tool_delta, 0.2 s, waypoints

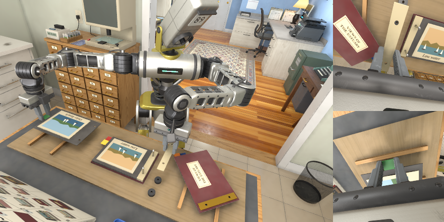R -482 536 634, -1 100 0, 36 1 93, 25. L 56 485 441, 0 100 0, -94 0 35, 23. Base. Camera 626, 5 59 80, 100 -9 0

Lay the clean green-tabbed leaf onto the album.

R441499499500499500475 L500500500500500500477 B500500500
